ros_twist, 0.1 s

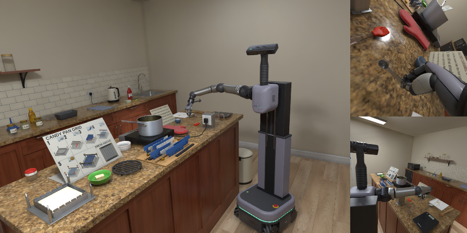R 300 -662 55, -13 -2 -99, 98 14 -13, 0, tips 12 34 104, 20 41 105, 6 43 106, -8 36 47. Base. Camera 1697 1172 657, -54 -81 -26, -82 57 -8

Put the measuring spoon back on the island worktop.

twist: {linear: {x: 0.020, y: -0.008, z: -0.061}, angular: {x: 0.00, y: 0.00, z: 0.00}}
gripper: {position: 0.000}
thumb: {thumb_x: 0.000, thumb_y: 0.000, thumb_z: 0.000}
index: {index_x: 0.000, index_y: 0.000, index_z: 0.000}
middle: {middle_x: 0.000, middle_y: 0.000, middle_z: 0.000}
ring: {ring_x: 0.000, ring_y: 0.000, ring_z: 0.000}
cmd_vel: {linear: {x: 0.000, y: 0.000}, angular: {z: 0.00}}
